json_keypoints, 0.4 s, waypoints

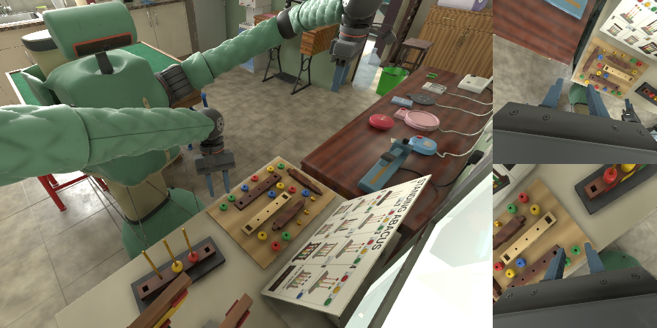R 545 -31 113, 30 -24 -92, -61 -79 0, 37. L 717 331 364, 0 0 -100, 0 -100 0, 44. Camera 877 -355 675, -41 58 -70, 81 58 0
{"right": {"points": [508.9, -2.8, 224.2, 562.1, -8.8, 113.1, 527.2, -53.7, 113.3]}, "left": {"points": [716.4, 331.3, 483.7, 716.5, 299.2, 363.7, 716.5, 363.2, 363.6]}}

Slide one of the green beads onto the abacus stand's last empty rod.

{"right": {"points": [507.9, 7.5, 171.5, 561.2, 1.3, 60.4, 525.5, -43.0, 60.4]}, "left": {"points": [716.0, 331.0, 484.3, 716.2, 298.9, 364.3, 716.2, 362.9, 364.2]}}
